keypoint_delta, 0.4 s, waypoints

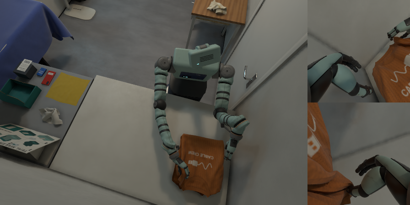R 193 1185 57, 13 64 -76, 61 -65 -45, 37, tips 13 15 104, 17 64 105, 4 66 105. L 424 1052 167, -2 97 -25, 27 25 93, 50, tips 13 -8 105, 18 -71 105, 3 -70 105. Base. Camera 1315, 1 91 42, 100 -1 0

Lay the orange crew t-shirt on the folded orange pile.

R515493494467512518481521506t499498500i500502500m500500501 L500500500499499496501501504t500500500i500500500m500500500
